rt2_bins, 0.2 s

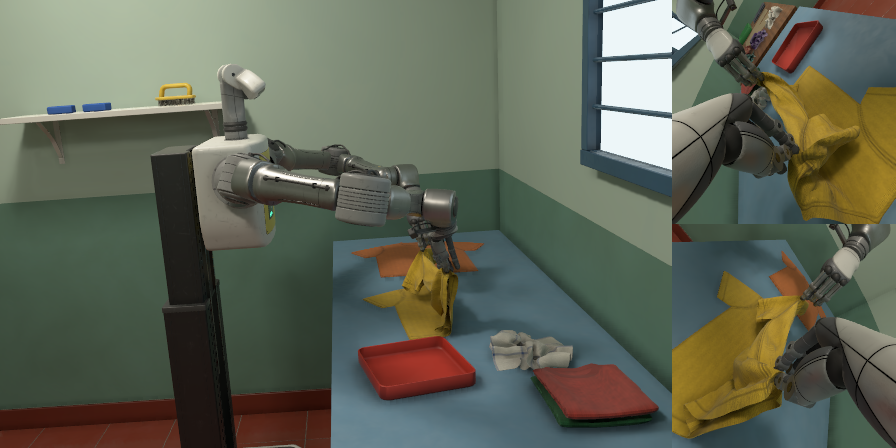R 594 -120 961, 26 5 -96, -7 100 3, 0, tips 20 54 130, 27 64 137, 7 58 134, -11 53 131. L 574 164 958, 27 -5 -96, -1 100 -5, 0, tips 21 -60 129, 29 -62 138, 6 -45 130, -11 -52 131. Base. Camera 313 -1794 1482, 0 98 -22, 100 -1 -7

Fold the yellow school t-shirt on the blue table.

0 119 128 138 128 123 128 255 128 128 128 128 128 128 128 128 128 128 128 128 119 127 137 127 123 128 255 128 128 129 128 128 128 128 128 128 128 128 128 128 128 128
